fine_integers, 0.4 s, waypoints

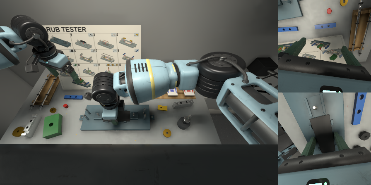R 375 102 28, 0 0 -100, 100 1 0, 57. L 519 328 120, 0 0 -100, 36 93 0, 110. Base. Head 0 56. Camera 169 0 514, 56 0 -83, 0 -100 0
37481,10180,2810,22125,22270,21,5712,51924,32777,12037,5730,30871,30,11000,0,0,0,9,9756

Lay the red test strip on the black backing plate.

38518,7760,6356,20704,23600,6,5705,51946,32761,12027,5729,30871,30,11000,-4,9,0,-4,9753
